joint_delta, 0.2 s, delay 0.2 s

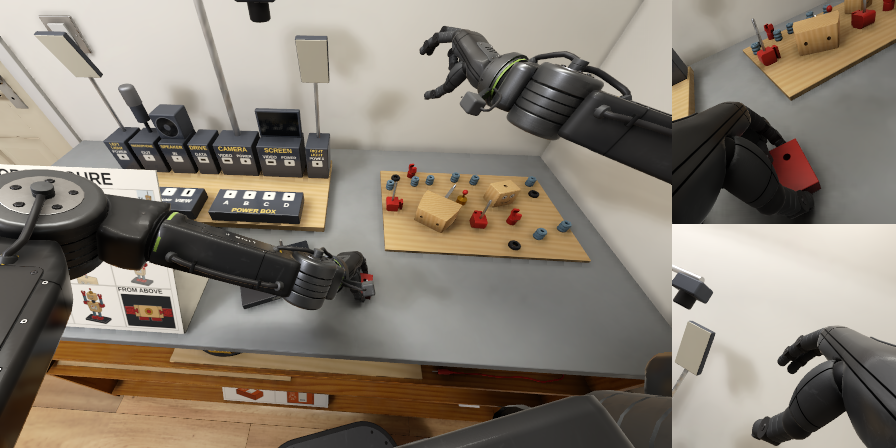R joints 106 79 -94 121 23 -32 86, 580 -280 1177, 75 28 -59, 63 -5 78, 57, tips 13 4 105, 20 74 105, 5 74 105, -8 33 55, -18 33 50. L joints 92 10 -117 114 32 -48 118, 395 -135 843, -15 -36 -92, -92 40 0, 32, tips 13 -8 105, 13 -67 105, 5 -37 62, -9 -34 55, -18 -33 50. Torso joints 677. Base. Head -12 48. Camera 130 -19 1345, 65 -14 -74, -21 -98 0

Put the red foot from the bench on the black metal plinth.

R500500500500500500500501t500499500i500500500m500500500r500500500l499500500 L501500501500501500500484t501484499i501515498m500500497r500500497l501500498 B500500500
